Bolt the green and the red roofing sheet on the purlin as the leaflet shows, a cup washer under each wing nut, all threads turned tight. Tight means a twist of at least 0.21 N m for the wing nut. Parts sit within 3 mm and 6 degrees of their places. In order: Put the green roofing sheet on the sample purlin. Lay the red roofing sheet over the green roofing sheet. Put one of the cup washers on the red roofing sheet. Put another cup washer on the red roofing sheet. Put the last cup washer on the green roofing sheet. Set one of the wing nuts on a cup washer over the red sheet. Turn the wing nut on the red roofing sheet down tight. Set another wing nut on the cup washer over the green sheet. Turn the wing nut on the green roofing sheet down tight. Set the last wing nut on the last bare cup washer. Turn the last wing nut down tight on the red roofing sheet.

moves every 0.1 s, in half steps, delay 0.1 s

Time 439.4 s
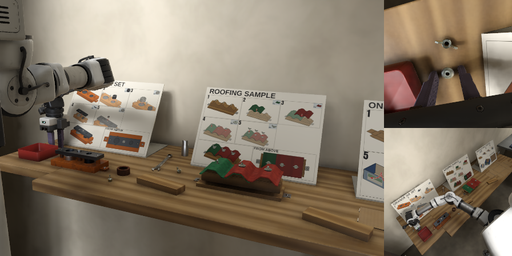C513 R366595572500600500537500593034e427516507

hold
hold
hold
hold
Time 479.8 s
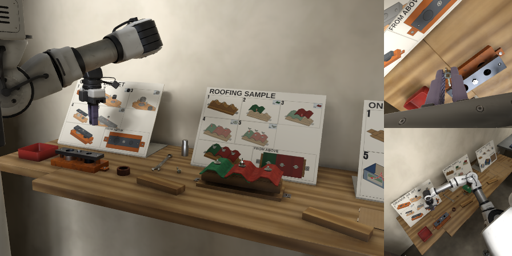C513 R416563547500600501565500424012e469489475

R597498450
R599498449
R599500449
R597500450
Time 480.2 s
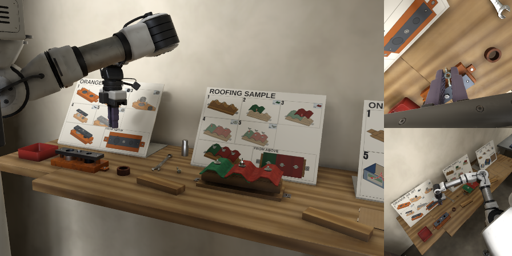C513 R437563536500600501565500424012e479488458

R597502450
R597502450500500500500
R597502450
R597502450
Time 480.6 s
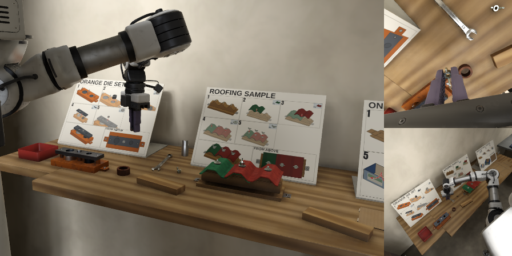C513 R457563525500600501565500424012e486488441

R599502449
R599504449
R597504450e512514434
R597502450e510518438
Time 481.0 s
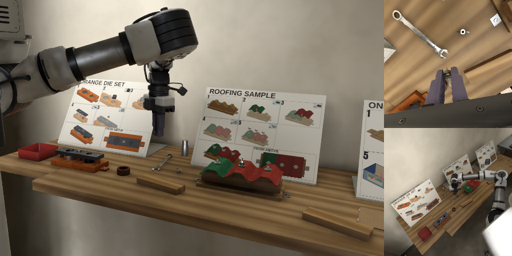C513 R478564515500600500565500424012e489490426

R598502452500500500500e507514444
R597502450
R597504450
R597504450
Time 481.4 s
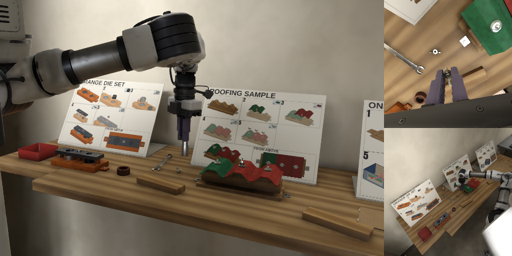C513 R502565502500600500565500424012e490493414

R596506452
R591508455
R569520467
R544528478
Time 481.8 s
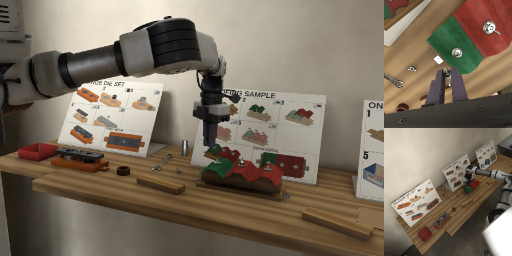C513 R518568494500600500565500424012e490496409

R519522489
hold
hold
hold
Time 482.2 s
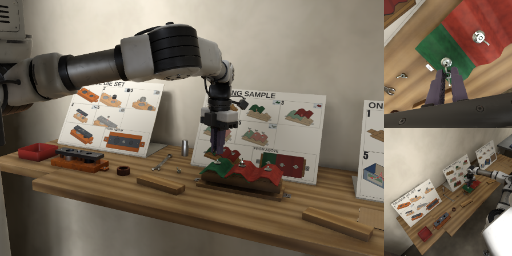C513 R520570493500600500565500424012e490497408

R500500503
R500504503
R503508503
R503510503
R503510503
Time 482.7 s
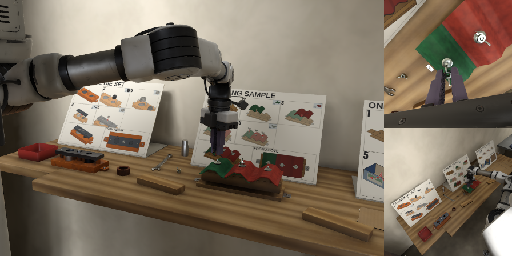C513 R520571494500600500565500424012e491498409

R503510503
R503510503
R503512503
R500512503
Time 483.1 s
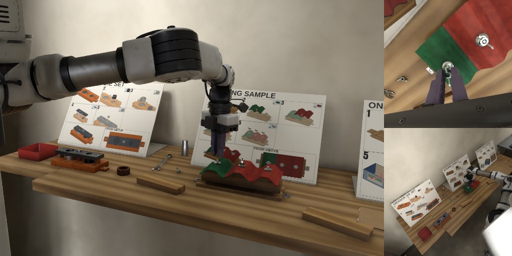C513 R521573494500600500565500424012e491500410

R500512503
R498510501
R500510500
R500510500
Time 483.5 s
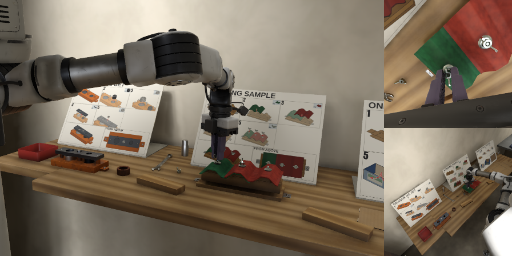C513 R521575495500600500565500424012e491501410

R498512501
R500500500
hold
hold
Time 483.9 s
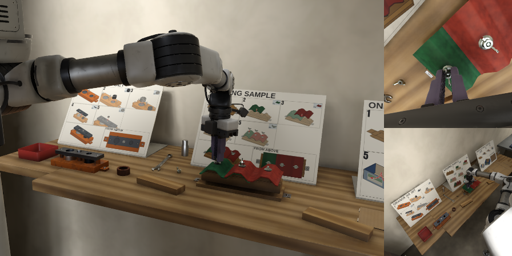C513 R521576494500600500565500424012e491501410

hold
hold
hold
R498500501500546500500
R498500501500592500500
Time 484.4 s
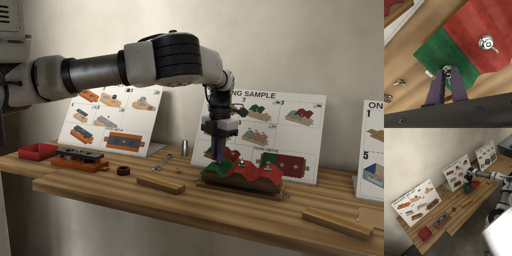C513 R521576494500600500555500417012e491500410

R498500501500614500500
R498500501498614501500
R500500500498614501500
R500500500500608500500
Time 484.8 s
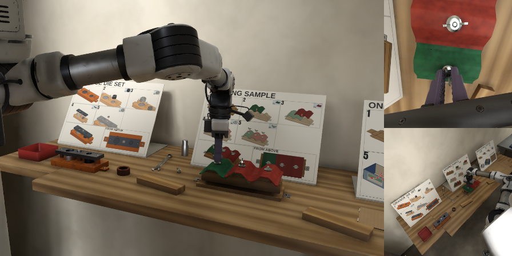C513 R521576494500600500476500403012e491497411

R500498500500568500500
R498496501500526500500
hold
hold
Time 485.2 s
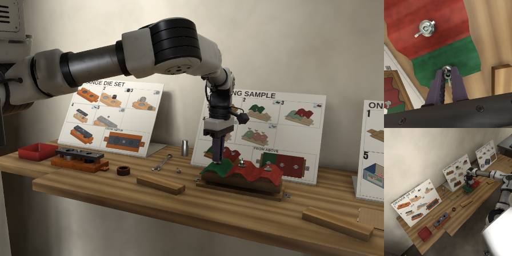C513 R521576495500600500447500415012e490495412

R500500500500500500500
hold
hold
hold
R500500500500500500518
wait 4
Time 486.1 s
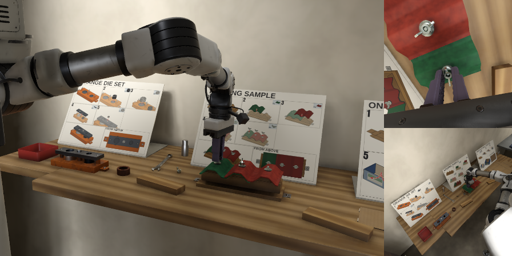C513 R521576495500600500447500415030e490495412

hold
R498500501
R486496515500494500500
R474494531500488500500
R488494545500486500500
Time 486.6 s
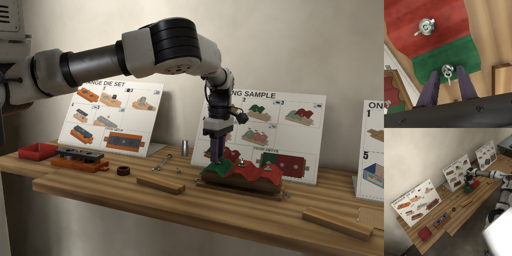C513 R518575498500600500451500413030e490495414

R515498548500486500500
R535502528500486500500
R545502503500486500500
R544500478500486500500
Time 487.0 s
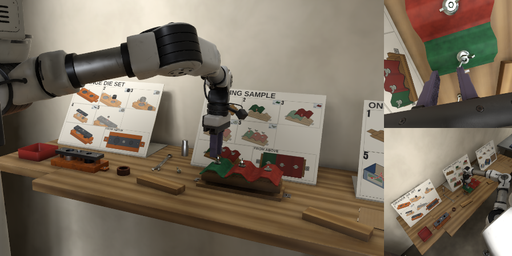C513 R522575504500600500459500409030e491498421

R538500464502486499500
R511500458502486499500
R480500459500486500500
R459500474499486498500
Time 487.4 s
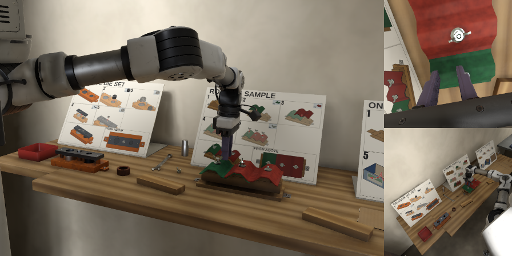C513 R526575496500600501470501405029e491497414

R449500496500486500500
R452500521498486501500
R462500538498486501500
R490500543500486500500
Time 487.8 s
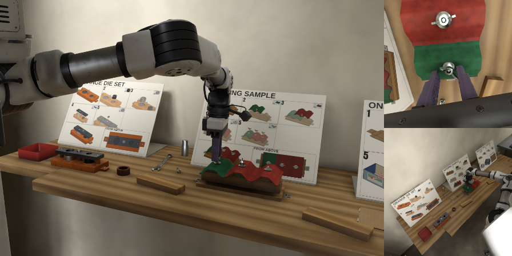C513 R518575497501600500478500402030e491496414

R518500540501486502500
R541500526501486502500
R548500509500486500500
R542500482502486499500
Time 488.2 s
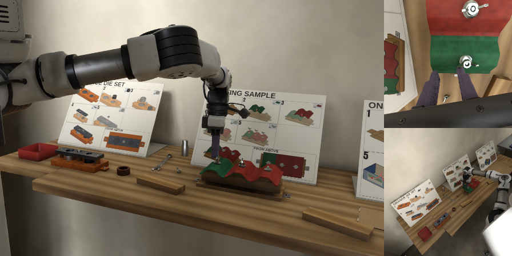C513 R522575504500600500489500401030e491499421

R526500459502486499500
R499500453500486500500
R471500464500486500500
R452500478500486500500
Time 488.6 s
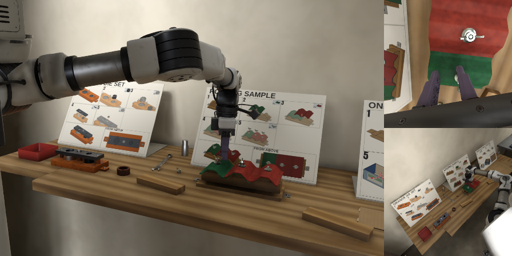C513 R525575497500600500499500400030e491498413

R444500493500486500500
R452500518498486501500
R473502542498486501500
R501502547498486501500
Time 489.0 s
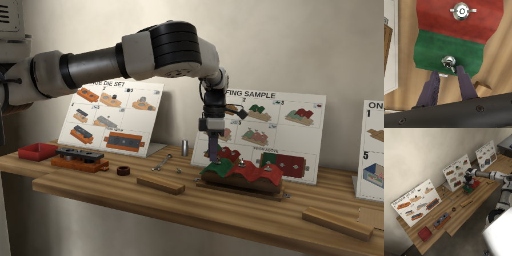C513 R515575498500600500509500400031e491497414

R529502536500486500500
R547500518502486499500
R552500502503486500500
R540500479500486500500
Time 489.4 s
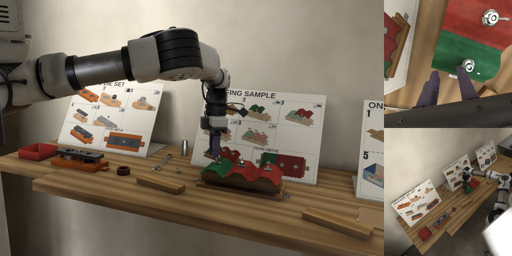C513 R523575504500600500520500402030e492500420

R519502455500486500500
R489500451502486499500
R466500464500488500500
R447500485500486500500
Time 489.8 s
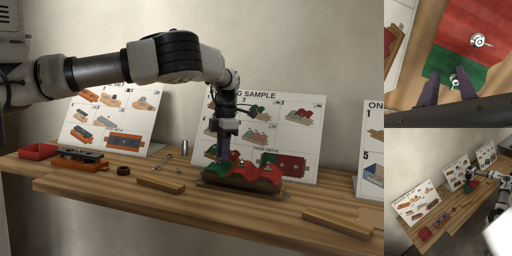C513 R523576496500600501529501404030e491499412

R443500502500486500500
R460500524500486500500
R484500543498486501500
R511502546498486501500
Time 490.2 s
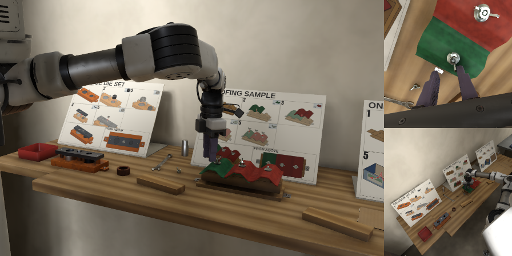C513 R514576498500600500538500408031e491498413

R532502533500486500500
R546500510500486500500
R550500494502486499500
R532500472502486499500
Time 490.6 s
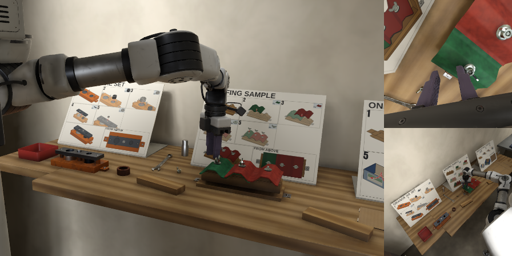C513 R520576503500600500548500412030e492501419

R506500455500486500500
R482500452500486500500
R465500459500486500500
R450500482500486500500
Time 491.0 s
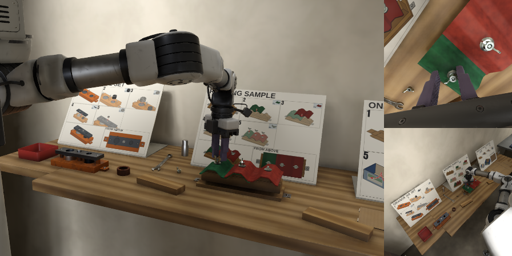C513 R519576494500600500558500418030e491499410

R450500509500486500500
R469502532500486500500
R495502544498486501500
R519500547498486501500
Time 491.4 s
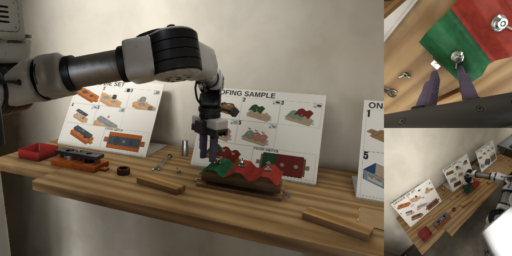C513 R513576497501600500565500424031e491499413

R534500539500486500500
R544500514502486499500
R545502482502486499500
R523500462502486499500
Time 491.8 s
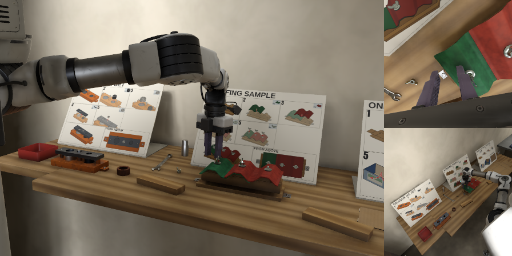C513 R520576503500600500572500431030e492502417

R493500456500488500500
R485500465500492500500
R497500479
R505500490
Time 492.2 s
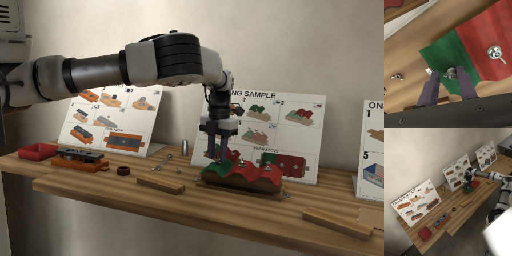C513 R520576495501600500577500437030e491501410

hold
hold
hold
R500500500500500500470
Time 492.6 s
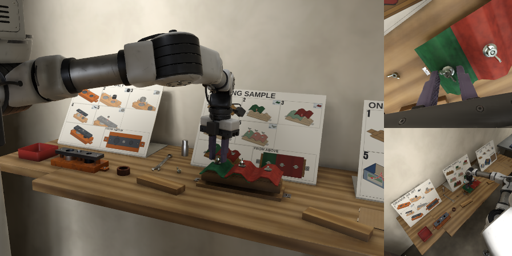C513 R521576495500600500577500436030e491501410

R500500500
hold
hold
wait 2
R500500500500502500500
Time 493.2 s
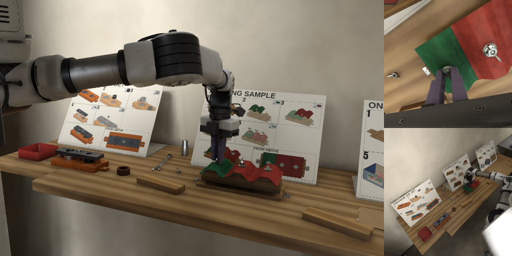C513 R521576494500600500577500436012e491501410

R500500500500530500500
R500500500500568500500
R500500500500584500500
R500500500500580500500
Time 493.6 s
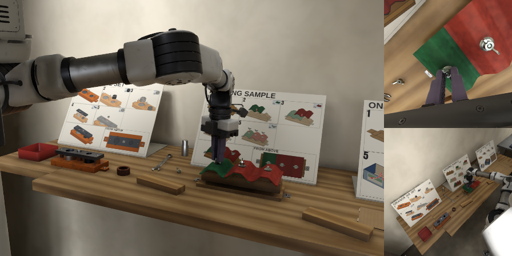C513 R521576494500600500554500416011e491499411

R500500500500570500500e500496503
R500500500498560501500
R500500500500554500500
R500500500500552500500
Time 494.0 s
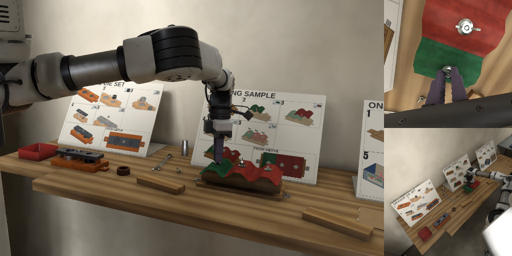C513 R521576494500600500508500400011e491498411

R500500500500542500500
R500500500500528500500
R500500500500520500500
R500500500500520500500
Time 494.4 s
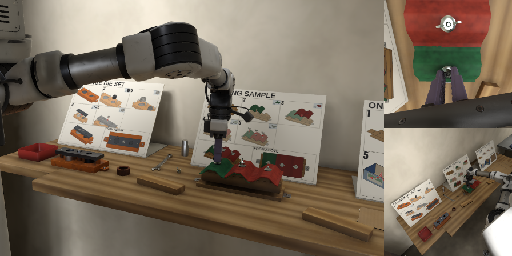C513 R521576494500600500481500402012e491497411

R500500500500496500500
hold
hold
hold
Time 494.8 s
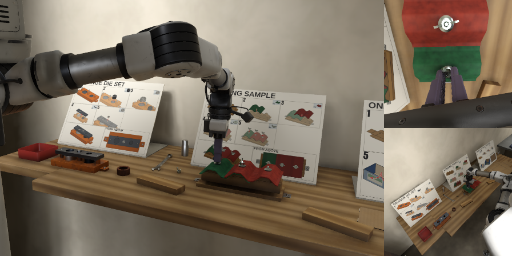C513 R521576494500600500483500402011e491497411

hold
R500500500500500500519
hold
hold
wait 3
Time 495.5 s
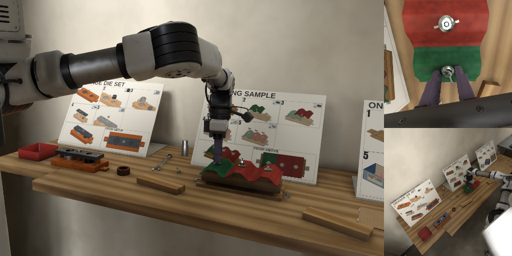C513 R521576494500600500482500402030e491497411

R500492500
R500468500
R498448501500494500500
R491448505500480500500
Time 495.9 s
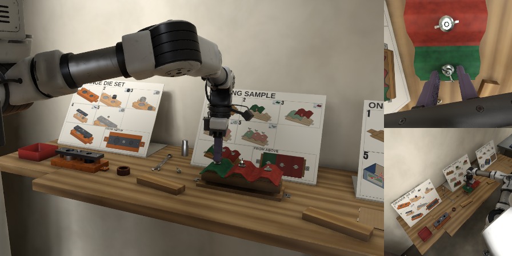C513 R521572495500600500483500401030e490494411

R485462510500468500500
R482478513500462500500
R479490516500460500500
R475494517500460500500
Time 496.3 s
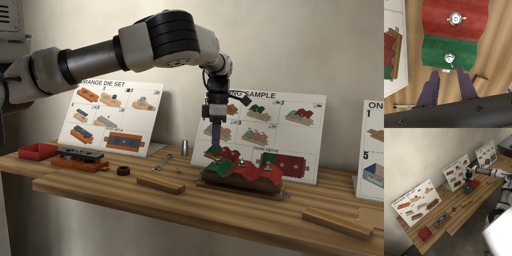C513 R518565497501600500506500400030e489492412

R470496518500460500500
R469496519500462500500
R469496522500462500500
R467498523500462500500
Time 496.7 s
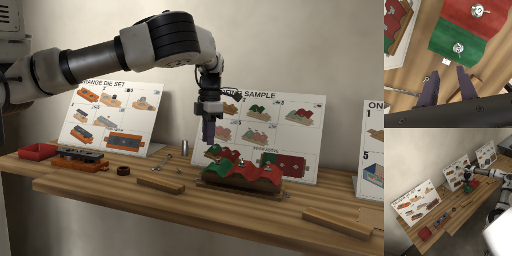C513 R511564501501600500534500406030e489492414

R467500523500462500500
R467500520500460500500
R467500520501460502500
R467500523500462503500
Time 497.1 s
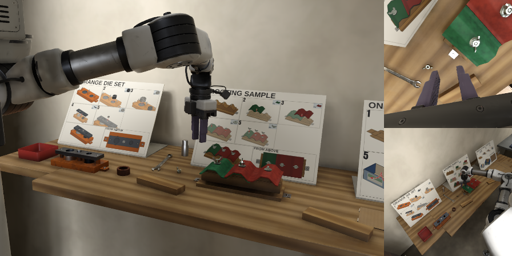C513 R505564505501600500560500420030e490493417

R467502523498462501500
R467504520500462500500
R467508520500460500500
R472510519500460500500
